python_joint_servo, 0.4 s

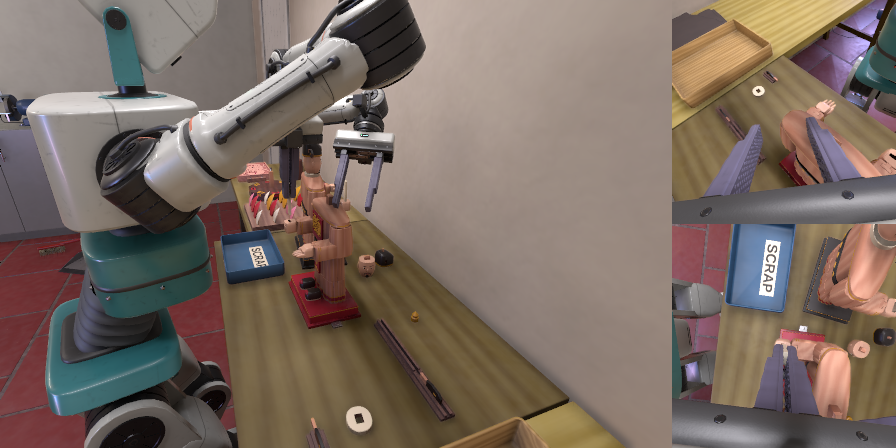R joints 126 29 -101 119 -60 71 9, 334 -27 262, 5 19 -98, 97 -24 0, 4. L joints 91 -8 -77 43 -52 96 -82, 412 -162 262, -56 -47 -69, -65 76 1, 57. Torso joints 337. Base. Camera -1 -704 518, 52 75 -41, 83 -56 1
right.servo_j([2.207, 0.499, -1.758, 2.070, -1.049, 1.240, 0.157])
right.gripper.move(0.004)
left.servo_j([1.591, -0.148, -1.343, 0.748, -0.900, 1.675, -1.424])
left.gripper.move(0.057)
torso.move(0.337)
base.move(0.000, 0.000, 0.000)

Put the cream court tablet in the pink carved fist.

right.servo_j([2.201, 0.500, -1.763, 2.075, -1.056, 1.235, 0.159])
right.gripper.move(0.000)
left.servo_j([1.584, -0.142, -1.352, 0.764, -0.918, 1.660, -1.433])
